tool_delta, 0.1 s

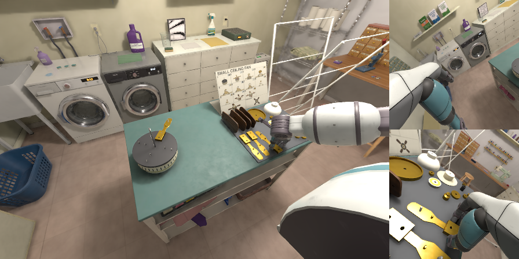R 456 657 509, 0 100 0, 87 0 48, 34, tips 21 30 153, 30 85 155, 6 85 154. L -592 128 59, 0 100 0, 42 0 -91, 119, tips 21 14 152, 30 -130 154, 6 -130 154. Base. Head -25 46. Camera 685, 0 72 69, 100 0 0

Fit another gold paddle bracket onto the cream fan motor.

R500501499500500500483t501513497i500493498m500497499 L500500500 B500500500 E500500
